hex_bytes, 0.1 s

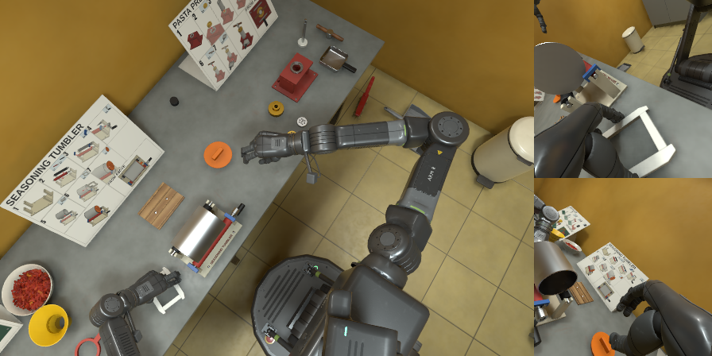R -42 985 352, -46 89 1, -89 -46 2, 33, tips 15 23 125, 23 70 125, 6 70 126, -10 40 66, -22 39 60. L -344 1212 -12, 0 100 1, -79 1 -61, 96, tips 15 10 124, 23 -101 126, 6 -105 125, -10 -40 66, -21 -39 60. Base. Camera 1225, -1 96 29, 100 1 0

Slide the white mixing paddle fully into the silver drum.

800800800800800800A9380080080080080080080080080080080080080080080080080080080080080033A8027EE80880C7E28068007C27FF800800800800800800800800800
